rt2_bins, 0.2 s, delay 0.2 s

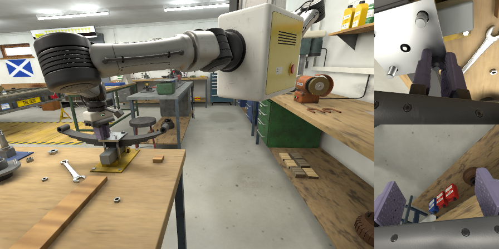R 274 -415 336, 0 0 -100, 0 -100 0, 94. L 397 474 128, -1 0 -100, -25 97 0, 16. Base. Camera -347 710 383, 70 -65 -30, -69 -72 -4

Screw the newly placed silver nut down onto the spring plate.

0 128 128 128 128 128 128 0 128 128 128 128 128 127 167 128 128 128
